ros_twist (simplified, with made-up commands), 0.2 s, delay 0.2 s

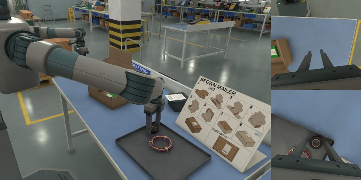R 541 -453 19, 0 0 -100, 98 20 0, 77. L 571 329 142, 0 0 -100, -3 100 0, 40. Base. Camera -145 -1063 684, 61 67 -43, 74 -67 1

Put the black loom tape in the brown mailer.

right_twist: {linear: {x: 0.000, y: -0.003, z: 0.003}, angular: {x: 0.00, y: 0.00, z: 0.00}}
right_gripper: {position: 0.070}
left_twist: {linear: {x: 0.000, y: 0.000, z: 0.000}, angular: {x: 0.00, y: 0.00, z: 0.00}}
left_gripper: {position: 0.040}
cmd_vel: {linear: {x: 0.000, y: 0.000}, angular: {z: 0.00}}
